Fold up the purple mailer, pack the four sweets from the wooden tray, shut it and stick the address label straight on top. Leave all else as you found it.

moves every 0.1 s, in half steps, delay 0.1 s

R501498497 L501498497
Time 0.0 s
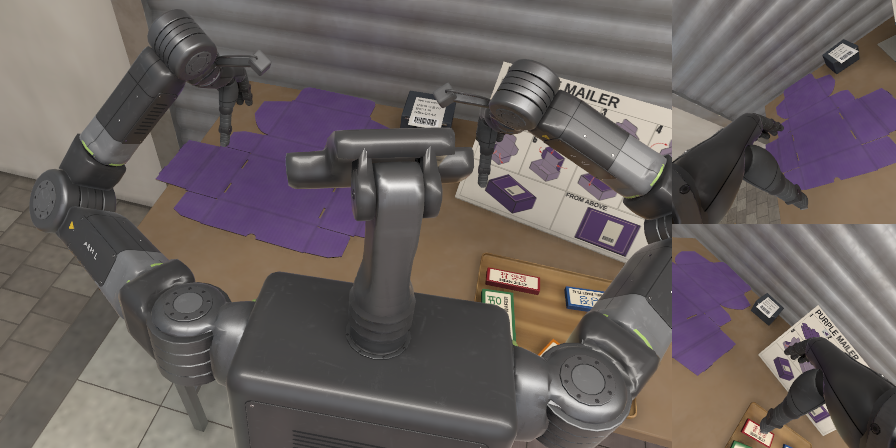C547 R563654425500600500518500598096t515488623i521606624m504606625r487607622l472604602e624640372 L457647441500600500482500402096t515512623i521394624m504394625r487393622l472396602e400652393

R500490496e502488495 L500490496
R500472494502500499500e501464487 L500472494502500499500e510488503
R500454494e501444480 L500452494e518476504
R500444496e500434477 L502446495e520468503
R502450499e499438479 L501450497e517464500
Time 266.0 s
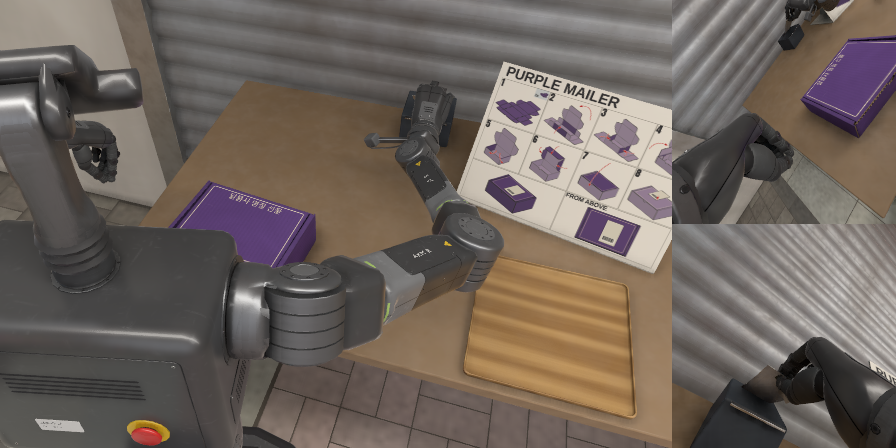C547 R553680511524550583513413548000t515545622i520553626m503554625r489545619l472550609e550664383 L393677437500600500431500428000t514458623i521449626m504451625r487449622l472447609e309645381

R445454473e519482487
R412478447e522494473
R402486436500498500500e520500473
R400488437500496500500t505531482i499476487e514502480
R398490438500494500500e509504484 Li500502499
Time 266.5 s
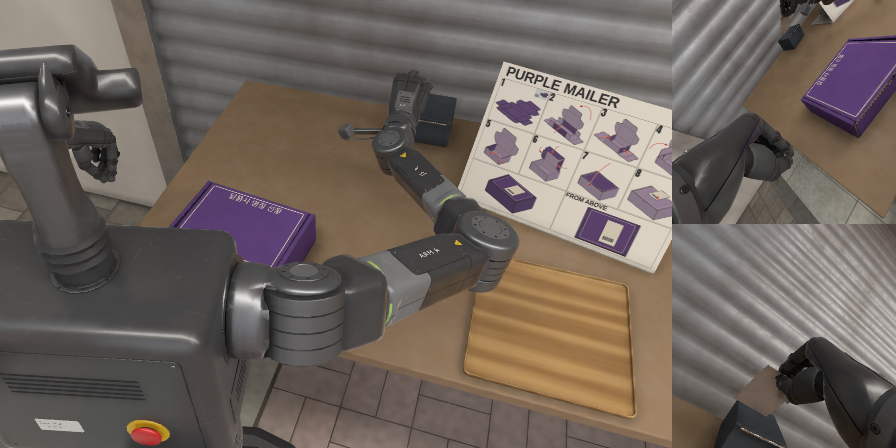C547 R534673500523550584513413548000t515545622i520553626m503554625r488545619l472550609e555661378 L393677437500600500431500428000t514458623i521449626m504451625r487449622l472447609e309645381

R398488438500492500500e505506490
R398488438500492500500e500508494
R400486437500492500500e496510500
R400486437503492501500e491510505
R400488437501492502500
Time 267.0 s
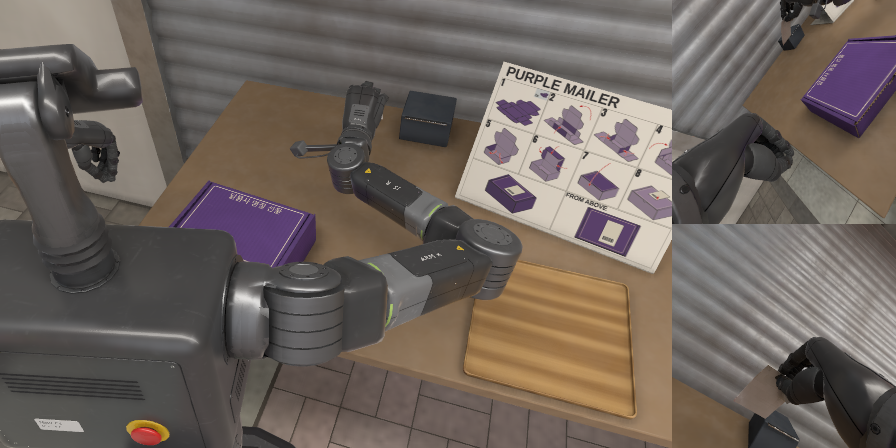C547 R509670485517550585510413549000t515545622i520553625m503554625r488545619l472550609e555663376 L393677437500600500431500428000t514458623i522449626m504451625r487449622l472447609e309645381

R399488440500492500500
R400488439500492500500t505530483m502488494
R398488438500492500500e469522526
R400486437500492500500e465520532
R400484439502492499500e458522535 Li500503499
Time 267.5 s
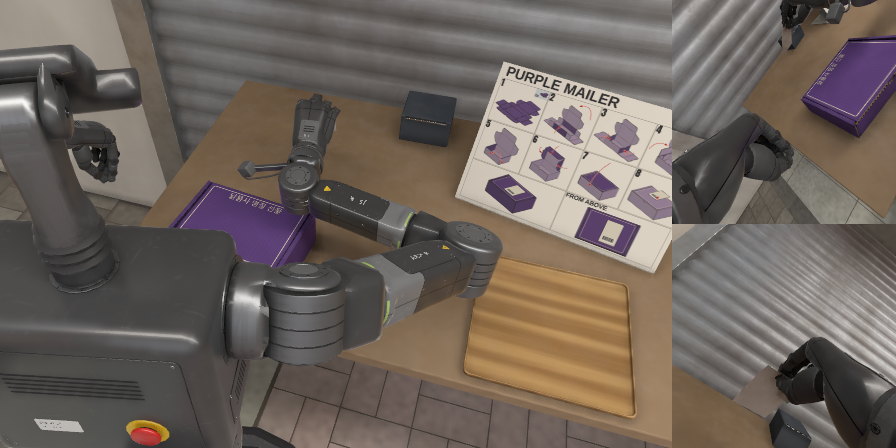C547 R484668470511550586507414550000t515545622i521553625m505554625r488545619l472550609e549668382 L393677437500600500431500428000t514458623i522449626m504451625r487449622l472447609e309645381

R402488436500492500500e449528536
R402488438500494500500e439530538
R402488438500494500500e432530540
R400486439500492500500e424530541
R422490450e437524532
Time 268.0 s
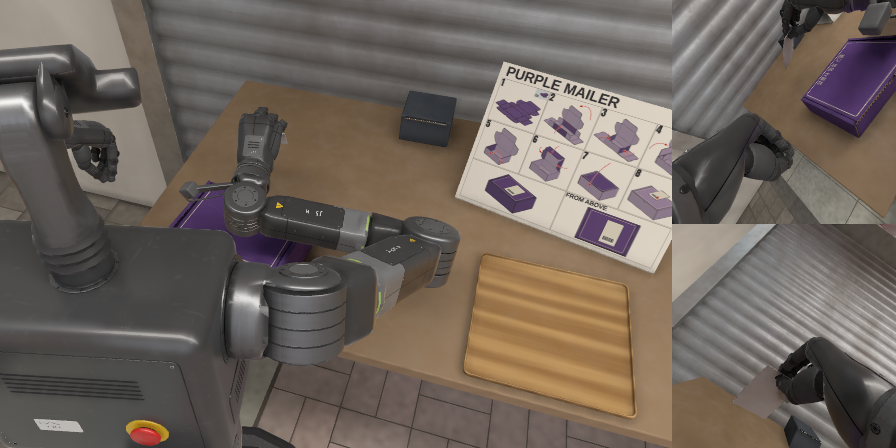C547 R459665455506550586503413550000t515545622i521553625m505554625r488545619l472550609e533675391 L393677437500600500431500428000t515458623i522449625m504451625r487449622l472447609e309645381

R460494472
hold
hold
hold
Lt501497500i499503499
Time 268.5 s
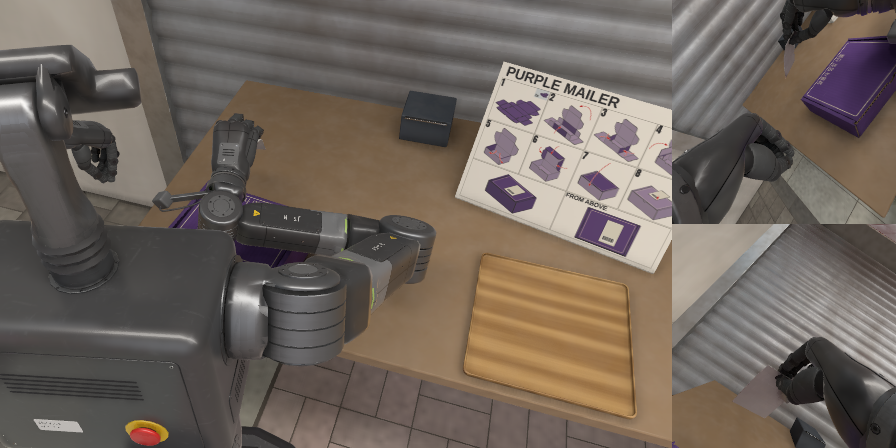C547 R454665452505550586503414550000t515545622i521553625m505554625r488545619l472550609e529677393 L393677437500600500431500428000t515458623i522449625m504451625r487449622l472447609e309645382

Rt504529484i498476487m500487493
B498502496
B494508484
Lt500498499 B488517467
B483526451
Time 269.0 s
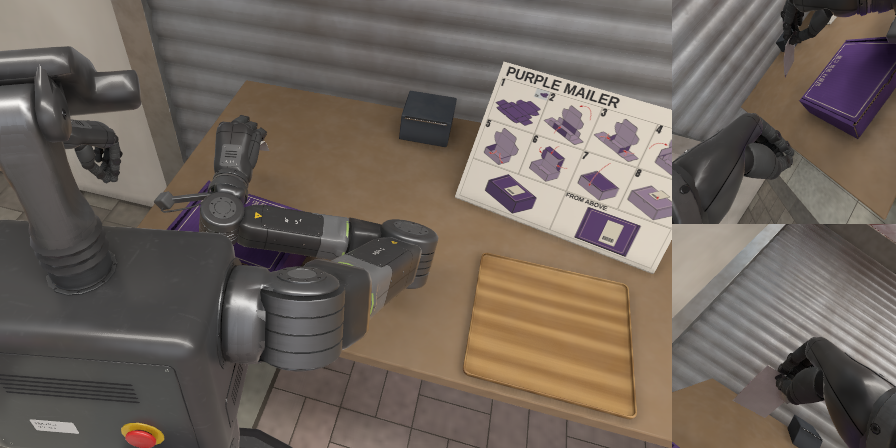C547 R457665449509550586506414550000t515544622i521553625m502554625r488545619l472550609e528677386 L395677437500600500428500431000t514458624i522449626m504451625r487449622l472447609e308645385

Li500503499 B479531440
B477535434
B477535434
B479532438
B482526448
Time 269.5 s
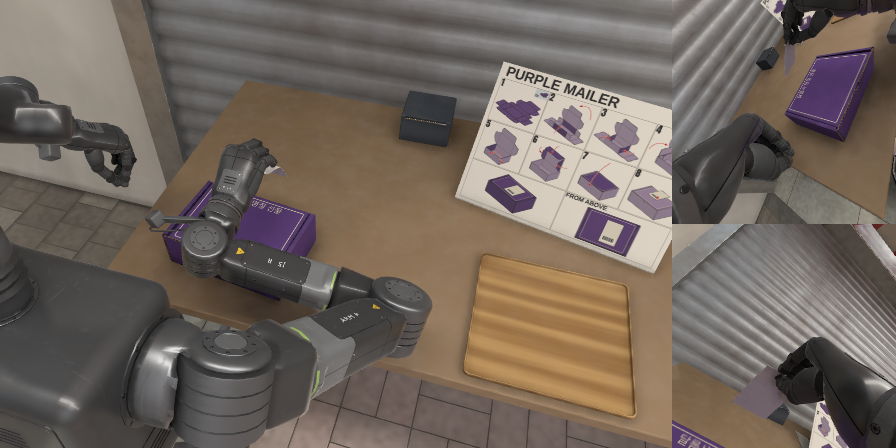C547 R464665431529550582516413547000t515544622i521553625m502553625r488545619l472550609e520677354 L401677433500600500414500449000t514458624i522449626m504451625r487449622l472447609e306645403

Lt501498499 B487519463
Li499503499 B493510480
hold
hold
Ri497475487m503487492
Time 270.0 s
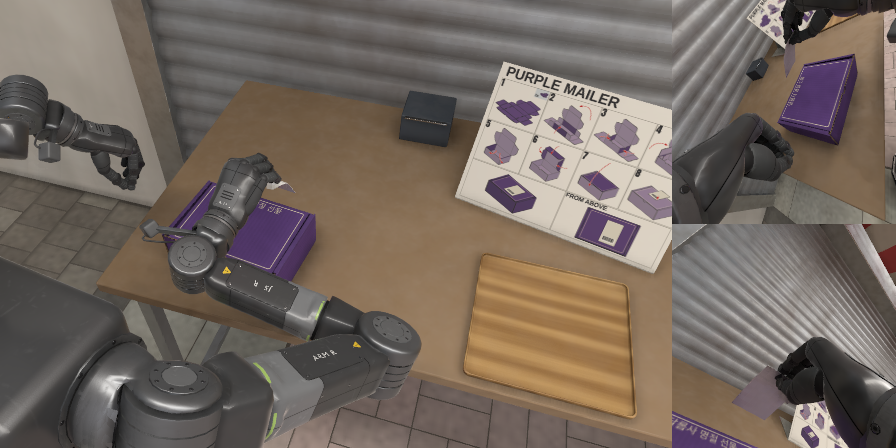C547 R467665425535550579520414546000t515544622i521553625m502553625r488545619l472550609e517677344 L404677432500600500410500456000t514458623i521449626m504451625r487449622l472447609e307645409

hold
hold
hold
hold
hold
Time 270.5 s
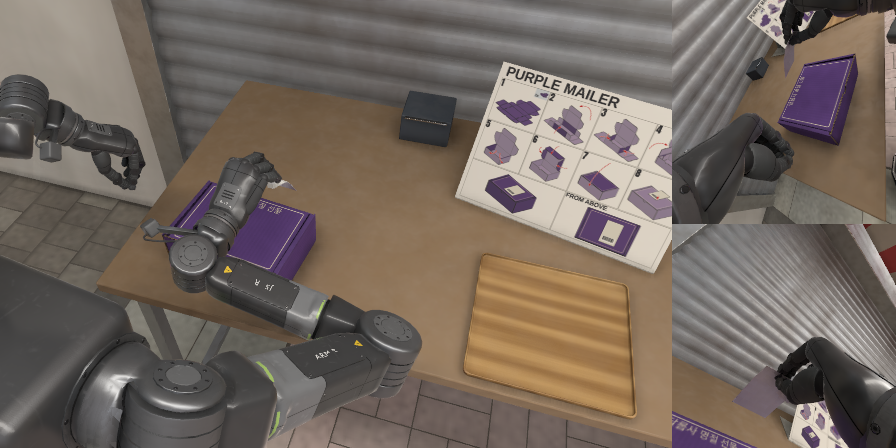C547 R466665425535550579520414546000t516544623i522553626m506554625r488545619l472550609e517677345 L404677433500600500410500456000t514458623i521449626m504451625r487449622l472447609e307645409

R485506501 L529502509499516498500
R470514505500502500500 L554508520501530497500
R460520508t503529484 L572512527500540496500
R461520510500504500500 L572512527500540496500
R460518508e460514525 L574512526500540496500
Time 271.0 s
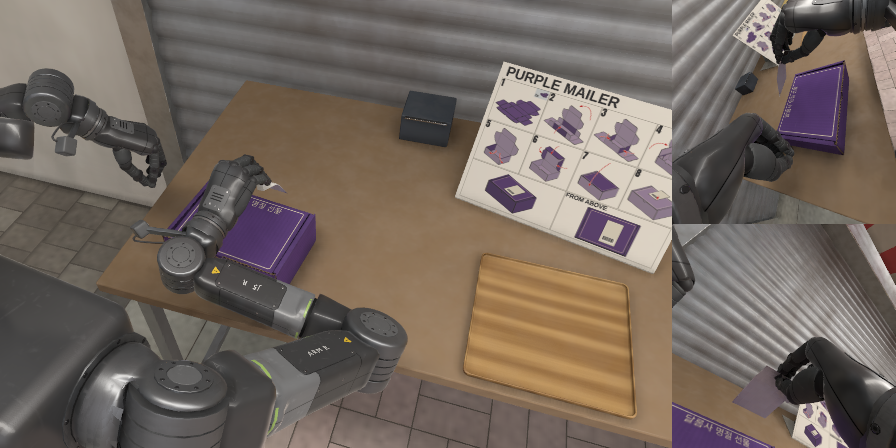C547 R460668427536550579521414546000t516544623i522553626m506554625r488545619l472550609e510681349 L416679438503600499402502478000t514458623i521449626m504451625r487449622l472447609e318649416

R462516508e464510524 L571512525503540497500
R476508505 L571510525502540495500
L571510525502540495500
R501500497 L572510527500540496500
L567508524500538496500
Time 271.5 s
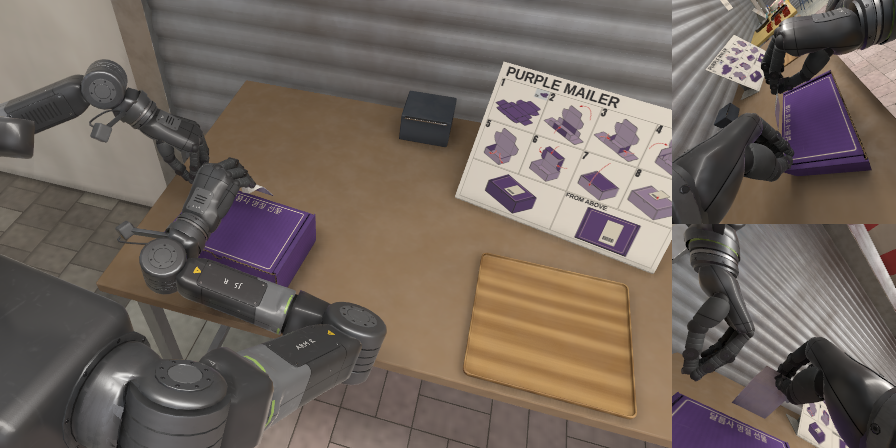C547 R455671429537550578521414546000t516544623i522553626m506554625r488545619l472550609e505682352 L434683445506600498401506512000t514458623i521449626m504451625r487449622l472447609e338653423

L543506514501524497500
L518500504
L501498497502502499500
hold
Rt503528485i497475486
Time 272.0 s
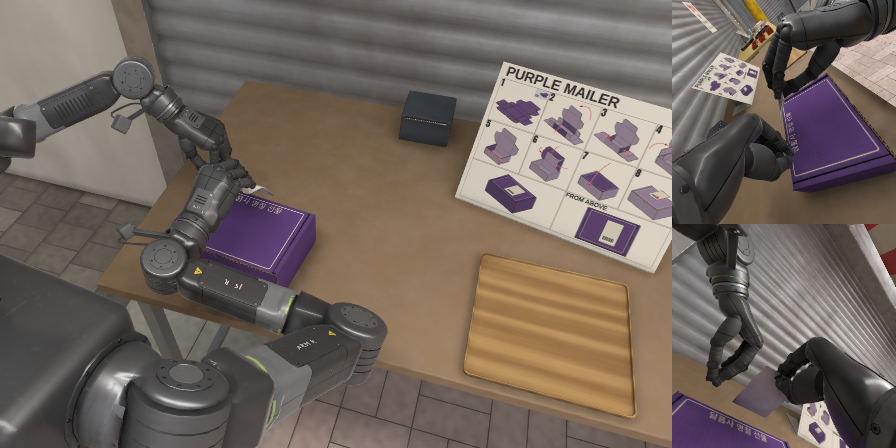C547 R455671428536550578521413546000t516544623i522553626m506554625r488545619l472550609e505682352 L439684446507600498403507523000t514458623i521449626m504451625r487449622l472447609e345654425

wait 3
R501498497
Li500502499
hold
R501498497
hold
hold
R500510496
R499522496
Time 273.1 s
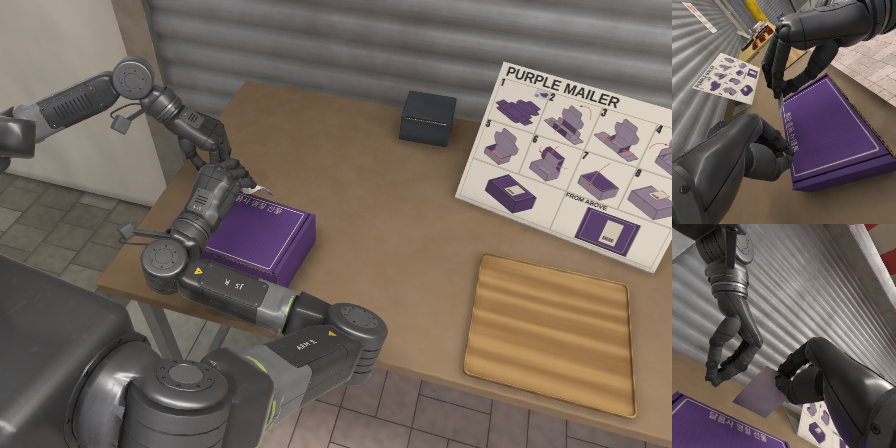C547 R455671428536550578521414546000t515544623i521552625m506553625r488545619l472550609e505683351 L439684447507600498403507523000t514458623i522449625m504451625r487449622l472447609e345654425

R499532496
R499530496
R496528482e498512490
R489526470e497514491 L505500496
R486528463e493518488 L524508485
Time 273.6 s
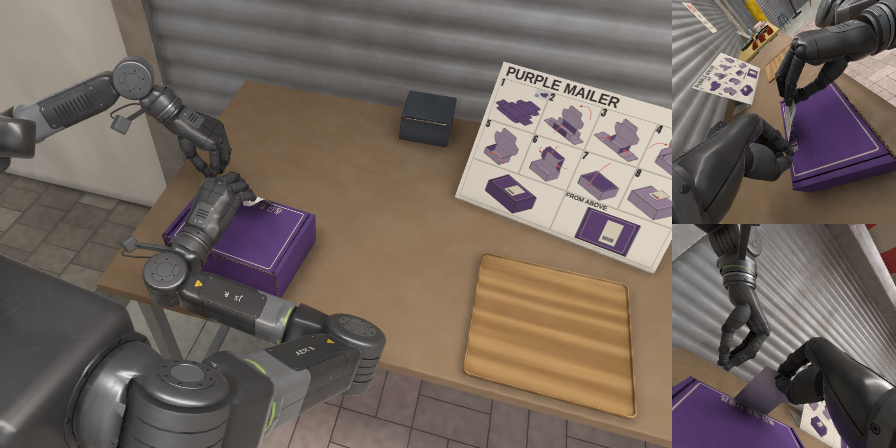C547 R454679426536550579521413546000t515544623i521552625m506553625r488545619l472550609e505686348 L439684447507600498403507523000t514458623i522449625m504451625r487449622l472447609e345654425

R487530464e492520484 L547516472i499503499
R487536466e491520482 L561522464
R488540468 L564524461
R490542472e487530471 L563526462
R491540476e484538463 L559526463
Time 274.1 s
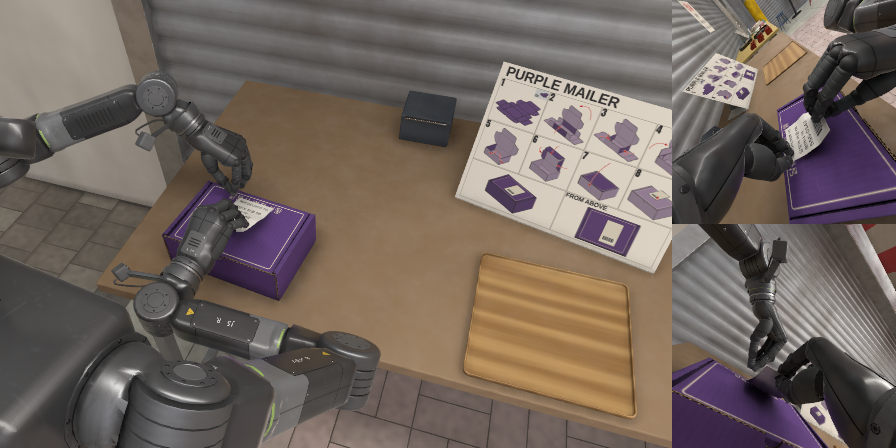C547 R450688418536550579521413546000t515544623i521552625m506553625r488545619l472550609e503692344 L453690439506600498403507523000t514458623i521449626m504451625r487449622l472447609e355657425

R494528485e488528473 L537532473
Rt503521490i498480490m499489494 L513536484
Rt501507497i499493497m499496498 L500528494
Rt500499500i500501500m500499500r500499499l500501500
Rt500499500i500501500m501501500r500500499l500502500 Lt502484493i499510496m501504498
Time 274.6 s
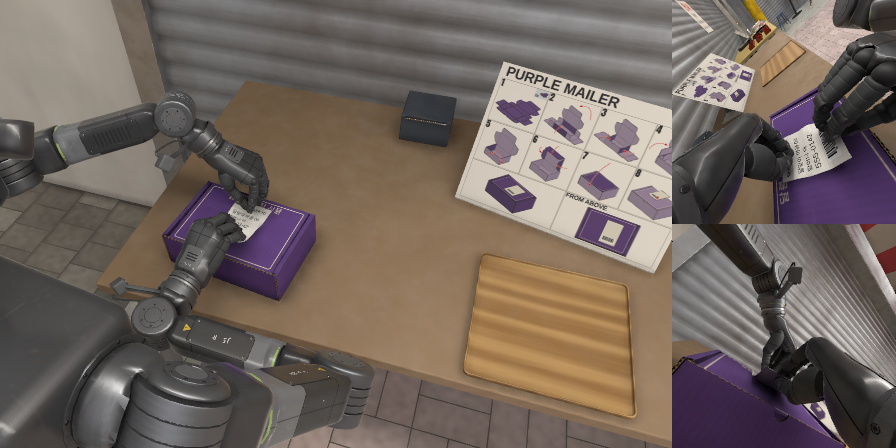C547 R449692416536550579520413545000t516543623i521554626m506554625r488547620l472550609e501695340 L457695435507600498403508523000t514458623i521449625m504451625r487449622l472447609e358660424

Rt499498500i500501500m501502500r500501499l500503500 Lt505470485i498518492m501508496
Rt499497500i500502499m500502499r500502500l500503500 Lt506463479i497522489m501510495
Rt499492501i500506500m500505500r500507501l500506500 Lt507466480m501509495
Rt498488501i500508499m499506500r499514502l500509500 Lt507468480i497521489
Rt498488501i500506500m498504500r500511501
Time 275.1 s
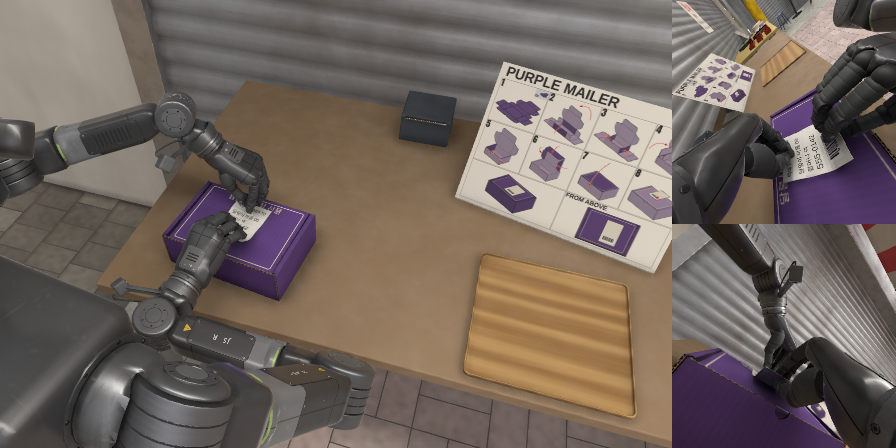C547 R450692416536550578521414546009t516536623i521560625m506560625r488555621l473558609e502695340 L458695436508600498403508523000t515453622i522450625m507452624r487449622l472447609e358660424

Rt498490501i500502500m498502500r500507501l500507500
Rt498493501
Rt498496501
Rr500501500 Lt504475485i497517491m497507496
Rt498499501 Lt502483490i498513494m497504498
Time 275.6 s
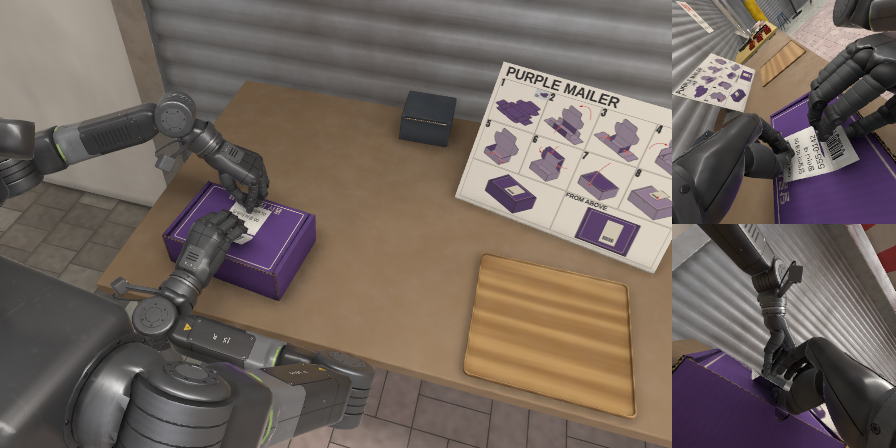C547 R450692416536550579521413546020t516527624i521562625m504562625r488562622l473565609e502695340 L458695436508600499403508523000t515452622i522450625m506451624r487449622l472447609e358660424

Rt498500500 Lt501491495i499508497m498502499
Rt497501500 Lt501501499i499502500m500499501
Lt500506501i498497501m500497502
Rt498502500 Lt500505501
Rt498502500
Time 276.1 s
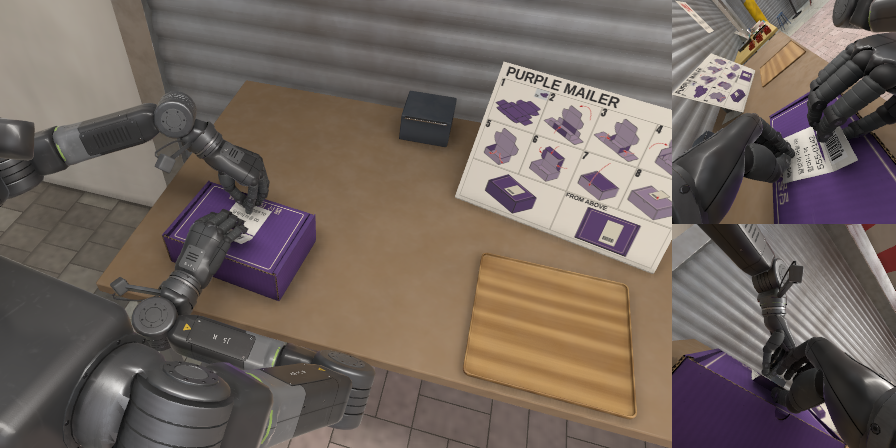C547 R450692416536550579521413546019t515529625i521562625m504562625r488563622l473565609e501695340 L458695435508600498403508523000t513456621i522450625m503451624r487449622l472447609e358660424

Lm499497502
R497498491t498501500
R491498476t498501500 Li501499501
R485496461e483526472 Lt500503500
R481496454t499503499e480532465
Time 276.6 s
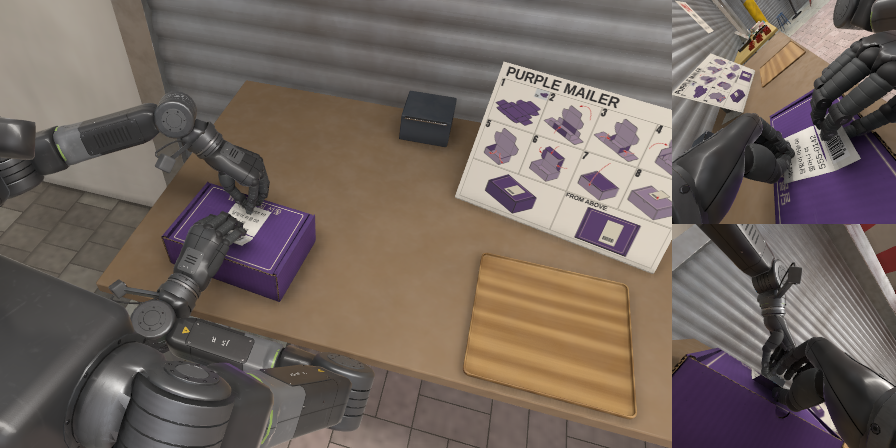C547 R448692413536550579521413546018t513530625i521562625m504562625r488563622l473565609e501697338 L458695435507600498403508523000t514456621i523451625m503452624r487449622l472447609e358660424

R480496452t501502499e478532463 Li500498501
R482498458e478528463
R486498469t502500500e481524466
R494498483
Lt499501501
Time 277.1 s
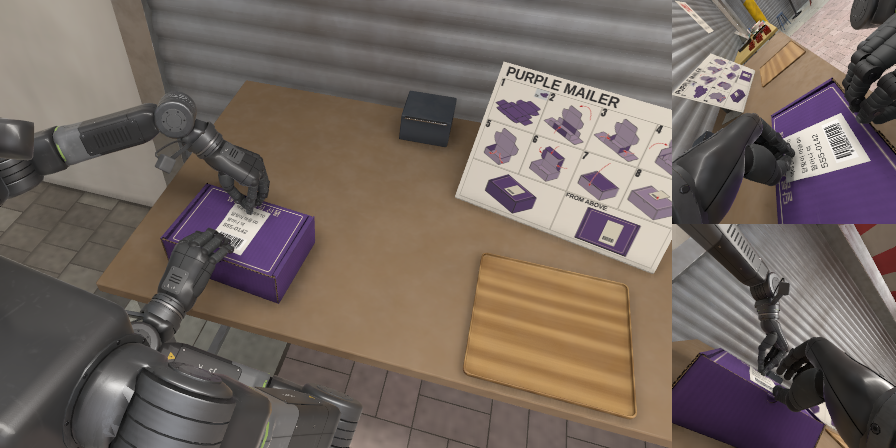C547 R445692404536550579521414546016t515532624i521562625m504562625r488563622l473565609e496704330 L458695435507600499403508523000t514458621i523450626m503451624r487449622l472447609e358660424

Li500499500
hold
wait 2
R498500501
Lm500497502
hold
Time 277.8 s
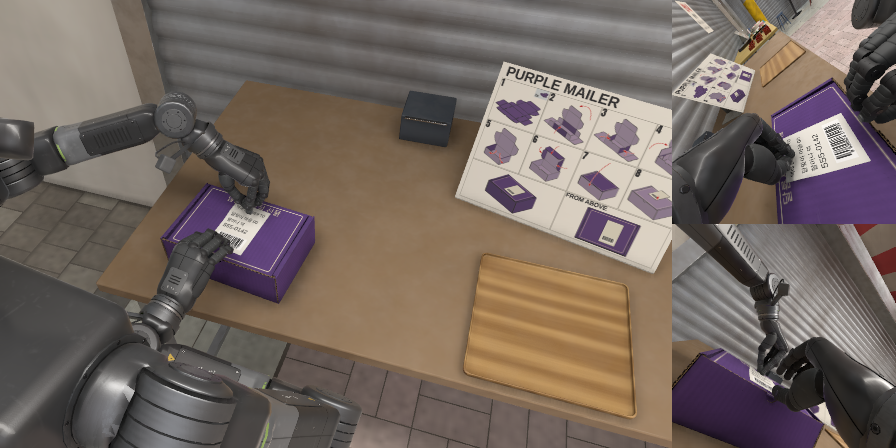C547 R445692404536550579521413546016t515532624i521562625m504562625r488563622l473565609e496704330 L458695435507600499403508523000t513459622i522452625m503452624r487449622l472447609e358660424

hold
R518492485506500498500t500497500i500503500m500503500r500503500l500503500 L490496485499498503500
R536486470511500496500t500491500i500508500m500509500r500509500l500509500 L484484468
R547482459513500495500t500486500i500513500m500514500r500513500l500513500 L478484446t502486494i499506497m500502499e467492502
R549482458512500493500t500486500i500514500m500514500r500512500l500513500 L477490438t505471486i498514493m501508496
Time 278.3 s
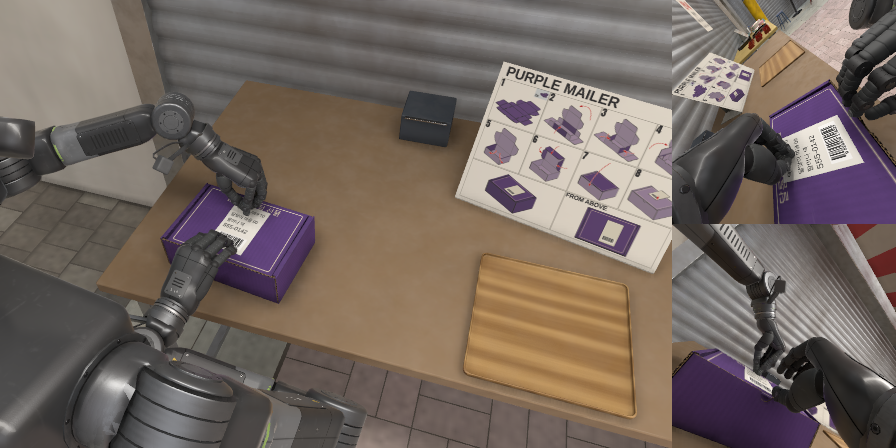C547 R449690401537546581519411542027t515526624i521568625m504568625r488569622l473571609e502702325 L456694432506600498403507522000t512459622i522452625m503449626r487449622l472447609e355659424

R551480464514500493500i500509500r500509500e555474469 L481510454t507465480i498517490m501511494
R552476472514500493500l500504500e555468471 L490522480500500500500t508468482i499517490
R552474480515500494500r500502500e552466474 L499520496
R555472486513500495500e549464471 L499510498
R554472491512500493500e548462474 L495498493t507477487i500512494m503509496
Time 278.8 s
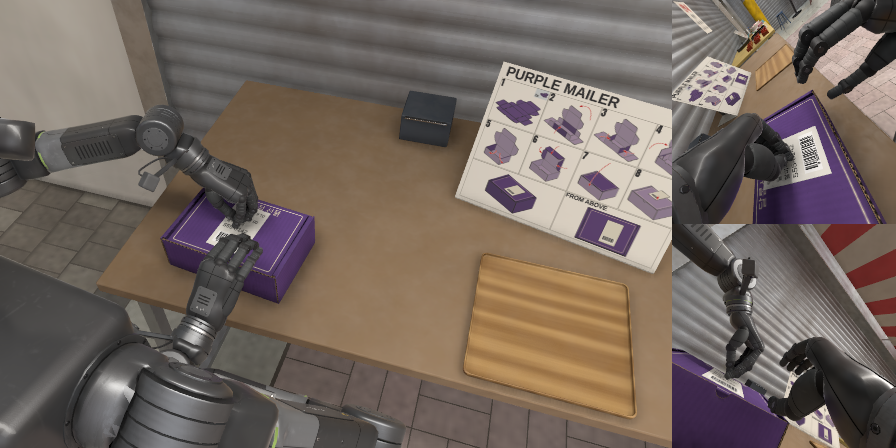C547 R462684394539534586514406531050t515514624i521579625m504580625r488580622l473582609e515695318 L453695424507600499403507522000t511451620i520455623m501449625r487449621l472447609e351660424

R554468495512500493500e545458473 L491486482t505485492i501507497m503506497
R554468495514500493500e543458473 L483486461t504493496i502503499m503505498
R554468495515500494500e541456472 L478492446t503501500i501499501m502503499
R553468493515500494500e538456471 L480512456t501506502i499495502m500502500
R549468495513500495500e534458472 L490520480
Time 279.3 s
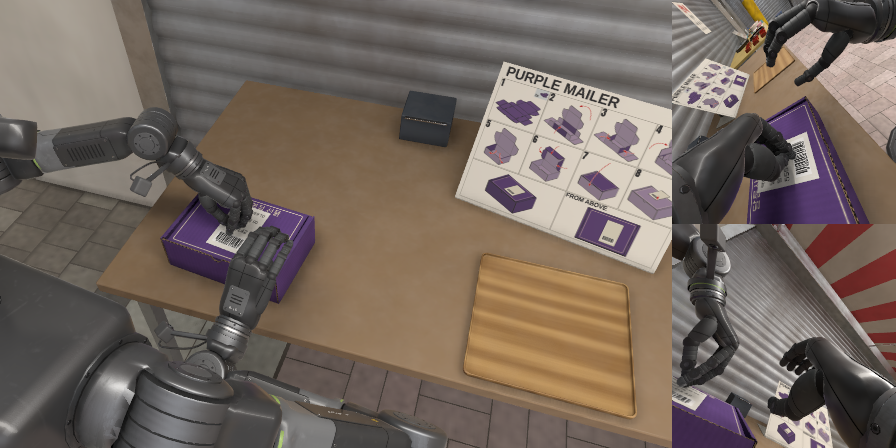C547 R475677393540522589510403520051t515514624i521579625m504580625r488580622l473582609e526684311 L450694417506600499403507522000t512453620i523453625m503448626r487449622l472447609e347660423

R531480497507500495500 L497518497t501504501m500502499
L498512501i501497501
hold
R498500501
Lm500500501
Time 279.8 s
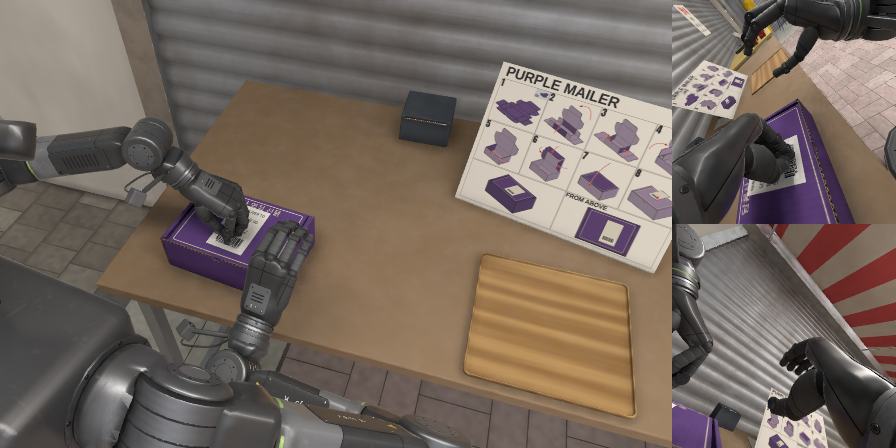C547 R481673392540518590507402516051t515514624i521579625m504580625r488580622l473582609e529680308 L450695416507600499403507522000t512456621i523452625m503449625r487449622l472447609e347661423

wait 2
L496496500
L498484507
L512480538t501502500
L530484574
R499498498 L539492592
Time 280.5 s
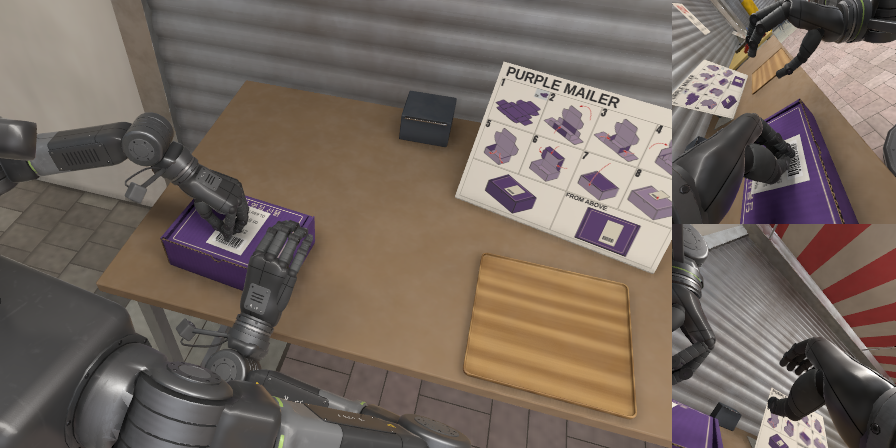C547 R481673393540518590507402516051t515514624i521579625m504580625r488580622l473582609e529681308 L451693420506600498403507522000t512457621i523451625m503449626r487449622l472447609e350659424

L540498590
L526510559t501501501i500499500
L509522524
L499520503t501500501
Lm500501500
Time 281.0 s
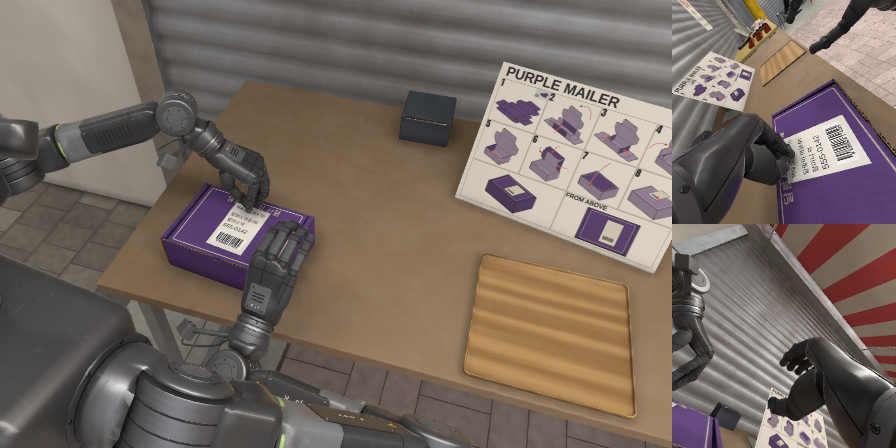C547 R481673393541518590507402516051t515514624i521579625m504580625r488580622l473582609e529680308 L458695435507600498403507522000t512458621i522453625m503450625r487449622l472447609e358660424

hold
hold
Rt500497500i500503500m500502500r500503500l500503500 L493482498m501500500e495484504
Rt500492500i500508500m500508500r500508500l500508500 L489454500t501500500i501497501r500499500
Rt500491500i500509500m500509500r500509500l500506500 L470426505t501509501i502489503m500491501r500490502l498492502
